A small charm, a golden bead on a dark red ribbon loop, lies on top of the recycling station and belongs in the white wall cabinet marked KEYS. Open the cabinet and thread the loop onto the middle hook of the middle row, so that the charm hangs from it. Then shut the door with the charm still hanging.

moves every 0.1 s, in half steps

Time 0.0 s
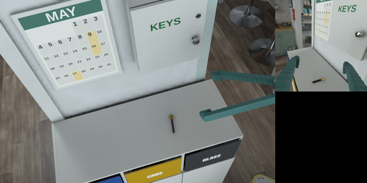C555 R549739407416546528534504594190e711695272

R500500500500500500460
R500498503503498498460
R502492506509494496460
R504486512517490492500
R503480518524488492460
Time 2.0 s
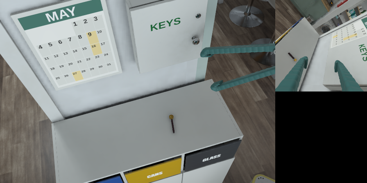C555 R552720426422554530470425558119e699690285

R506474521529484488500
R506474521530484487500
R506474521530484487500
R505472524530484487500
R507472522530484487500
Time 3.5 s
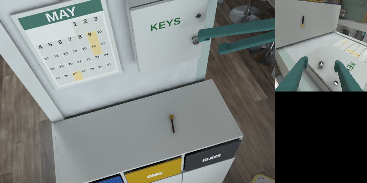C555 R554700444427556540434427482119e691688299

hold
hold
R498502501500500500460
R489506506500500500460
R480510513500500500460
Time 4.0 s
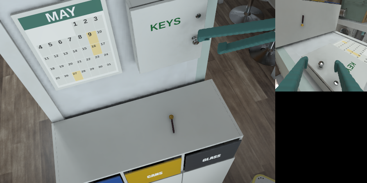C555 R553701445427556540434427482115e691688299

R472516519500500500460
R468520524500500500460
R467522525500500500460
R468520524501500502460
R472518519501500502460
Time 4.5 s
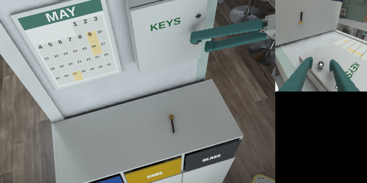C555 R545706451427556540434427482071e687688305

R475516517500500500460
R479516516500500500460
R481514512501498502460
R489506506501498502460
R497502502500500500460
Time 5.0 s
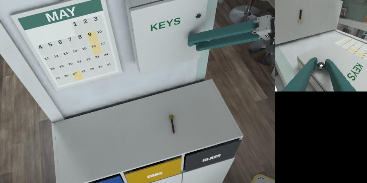C555 R541710454427556539434427482034e685687309

hold
hold
R502498489498504501500
R503498475497510500500
R505498454494516499500
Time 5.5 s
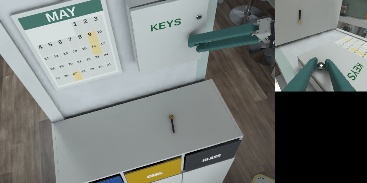C555 R541709451430556543433427486033e687688307

R505498441494518499500
R500498437494516499500
R497498440493512500500
R494498439494510502500
R492498443494512502500
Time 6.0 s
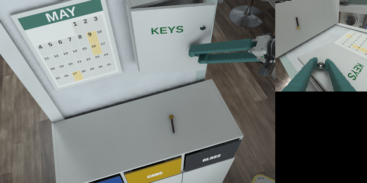C555 R541709436441560554431428504033e697688301

R489500443494512502500
R488500444494510502500
R484500446494508502500
R483500448495510504500
R480500447495510504500
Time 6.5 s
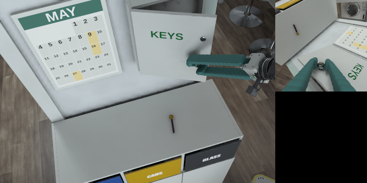C555 R538709422451561562434427519033e700688305

R478500449495510504500
R477500450492510503500
R471500449492512503500
R467500447494514505500
R464500447494516505500
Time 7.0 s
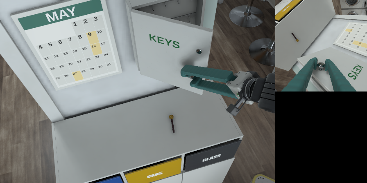C555 R530709408461563567441427534033e691688311

R458500444494518505500
R448500442494520505500
R440500440492524506500
R435500444493524508500
R431500449493524508500
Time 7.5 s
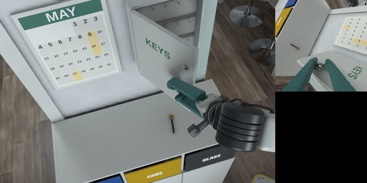C555 R515709392476565572455427552033e664688314

R432500456495524506500
R432500464496522505500
R434500470498522507500
R437500477498520507500
R441500482499518506500
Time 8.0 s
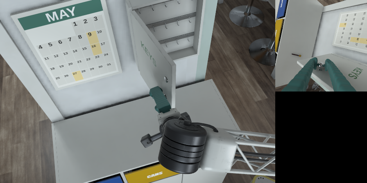C555 R498708384489568573472427563033e626696311

R444500485499518506500
R448500487500516507500
R456500491501514504500
R475500497
hold
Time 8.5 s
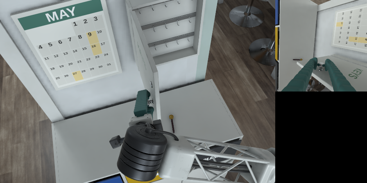C555 R487708381497568573483427567033e597709309

R500500500501498502500
hold
hold
R502500499501498502540
R502500499500498500540
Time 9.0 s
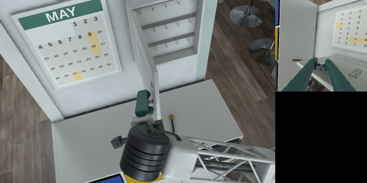C555 R488708381495568573483427566033e599708309

R500500500502500499540
R499500498502500499540
R500500500500500500540
R501500502500500500540
R500502503500500500540
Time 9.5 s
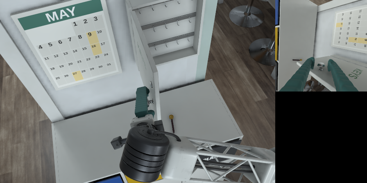C555 R487709381496568574483427566063e599708309

R500500500500500500540
R501500502500500500540
R500500500500500500533
hold
R500500500
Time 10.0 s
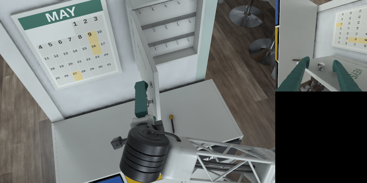C555 R487709381496568574483427566108e599708309

hold
hold
hold
R491498484499498498500
R482498466498494494500
R472510453496486488500
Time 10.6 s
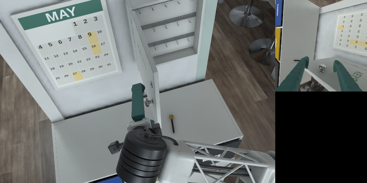C555 R485709376495569572479428567110e596710308

R473524451494480482500
R477532457493474478500
R487536467492472476500
R501530479489470478500
R505530484489470478500
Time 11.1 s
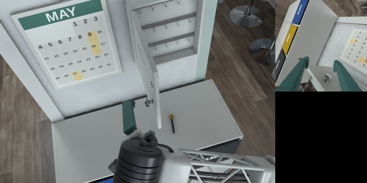C555 R481717367493575566449440562110e594711306

R510532487488470481500
R510536487488470481500
R520532490488468481500
R522538489485468481500
R530538490484468482500
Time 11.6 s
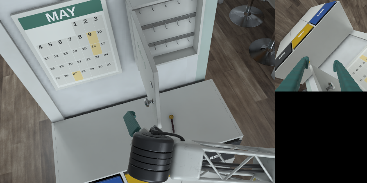C555 R485727364490582556424457549110e606704309

R530542493484468482500
R535542493485468484500
R541546494485468484500
R545548493484468485500
R548552494482468486500
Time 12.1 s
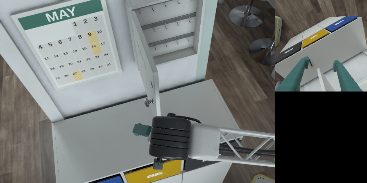C555 R495739362489590543407475527110e623697314

R552556496482468486500
R555558496480468487500
R558564496480470487500
R561566501480470490500
R560572507478470491500
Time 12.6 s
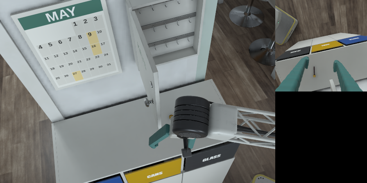C555 R511757362489596525401488502110e643692318

R559576518477470493500
R549580535477474493500
R540578555478478494500
R523572573484486495500
R507562585489492496500
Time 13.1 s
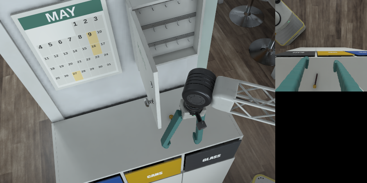C555 R521777375490599503402491484110e651691325

R494552595494496495500
R489546601496500495500
R483544600498504494500
R483538600501506494500
R482540602502506493500
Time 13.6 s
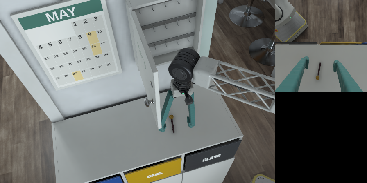C555 R517789401495600498401494486110e636695339

R485538602504506495500
R484540598504508495500
R486536591504508495500
R488534570504506495500
R494528545505504496500
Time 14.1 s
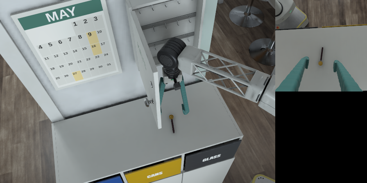C555 R514798424500600498400500492110e621703354

R497514520
hold
R500500500
hold
R500502500500500500460
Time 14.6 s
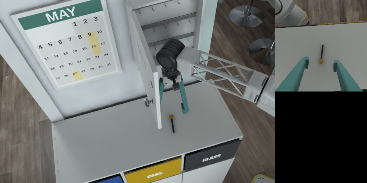C555 R514800426500600500400500492110e620704355

R500508500500500500460
R500516500500500500460
R502524499
R502532499
R500534500500500500460
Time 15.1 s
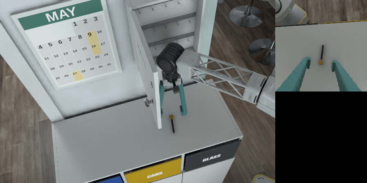C555 R514806426500600500400500492091e621704355

R500534500500500500460
R502530499501500502460
R502528499501500502460
R500524500500500500460
R498524501500500500460
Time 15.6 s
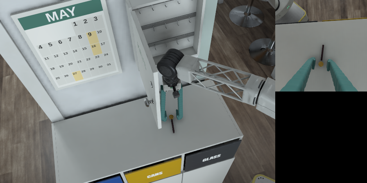C555 R514814426500600500400500492046e621703355

R500520500500500500460
R502514499500500500460
R500510500500500500467
hold
hold
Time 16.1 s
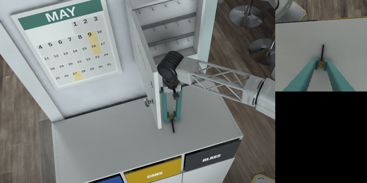C555 R514816426500600500400500492021e621703355

hold
R500480497500504503500
R501456494496508505500
R504432489491516512500
R505424486486524515500
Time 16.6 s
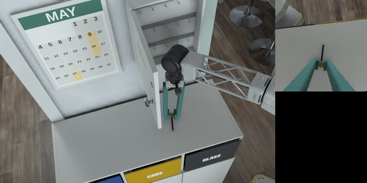C555 R514806424494600496400494501019e624702354

R506422485483528518500
R505432484482528519500
R506438485482528519500
R505438486481528517500
R504444489479528516500
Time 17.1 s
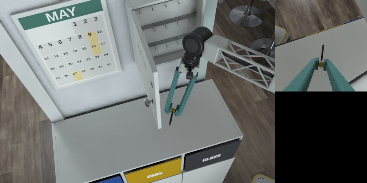C555 R515788420475596485406481529019e637698352

R506446491478528517500
R506448491478528517500
R504448492478528517500
R504450495478526517500
R503450498476526515500
